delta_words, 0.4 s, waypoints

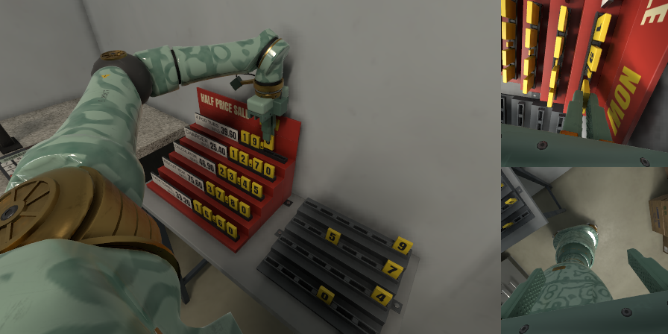R 286 126 -78, 0 100 0, 56 0 -83, 110. L 49 340 569, 5 100 7, 62 -9 78, 7. Base. Head 56 38. Camera 553, 0 62 78, 100 0 0

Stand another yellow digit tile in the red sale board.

R right 0 L down 10 tipaway 0 close 7 B500500500 E500500
